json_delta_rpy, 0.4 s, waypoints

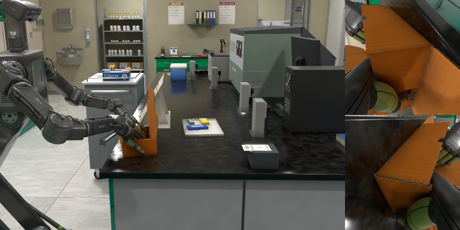R 549 -61 21, 67 -1 -74, -14 98 -13, 4, tips 14 36 124, 20 55 124, 4 54 125, -12 53 120, -27 55 109. L 547 158 21, 72 5 -69, -4 100 4, 0, tips 17 -44 123, 21 -57 126, 4 -53 125, -12 -50 121, -28 -52 109. Base. Camera 568 -1660 600, 8 97 -25, 100 -8 -1

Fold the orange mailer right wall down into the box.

{"right": {"position": {"x": -1.5, "y": 0.3, "z": -5.3}, "rotation": {"roll": 0.9, "pitch": -1.5, "yaw": 1.3}, "grip": 0.00, "thumb": {"thumb_x": 3.6, "thumb_y": 29.0, "thumb_z": -13.0}, "index": {"index_x": -0.1, "index_y": -10.6, "index_z": -4.5}, "middle": {"middle_x": 0.3, "middle_y": -6.0, "middle_z": -3.4}, "ring": {"ring_x": 0.1, "ring_y": -1.4, "ring_z": -0.6}, "little": {"little_x": 0.0, "little_y": -0.7, "little_z": 0.0}}, "left": {"position": {"x": 0.7, "y": 1.4, "z": -3.9}, "rotation": {"roll": 0.2, "pitch": -0.1, "yaw": 0.0}, "thumb": {"thumb_x": 1.0, "thumb_y": -28.4, "thumb_z": -15.5}, "index": {"index_x": -1.4, "index_y": 20.6, "index_z": -9.2}, "middle": {"middle_x": 0.8, "middle_y": 7.8, "middle_z": -4.0}, "ring": {"ring_x": 0.1, "ring_y": 1.6, "ring_z": -1.3}, "little": {"little_x": -0.1, "little_y": -0.7, "little_z": 0.5}}, "base": {"forward": 0.0, "left": -0.1, "turn_left": 0.0}}
